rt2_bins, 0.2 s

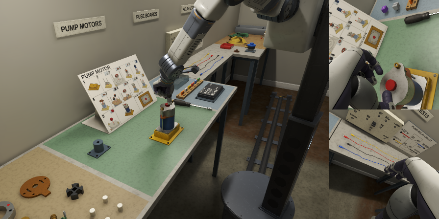R 305 -469 496, 0 0 -100, 100 0 0, 96, tips 15 -12 123, 21 106 124, 4 106 125, -13 107 122, -28 104 102. L 331 520 169, 0 0 -100, -85 52 0, 19, tips 17 -23 107, 17 -71 108, 6 -43 73, -10 -40 64, -21 -39 58. Camera -264 1165 608, 60 -64 -48, -73 -69 0

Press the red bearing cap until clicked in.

0 128 128 128 128 128 128 0 128 128 128 128 128 128 128 128 128 128 128 128 128 128 128 128 128 136 128 128 128 204 128 128 128 128 128 128 128 128 128 128 128 129 128 128 128
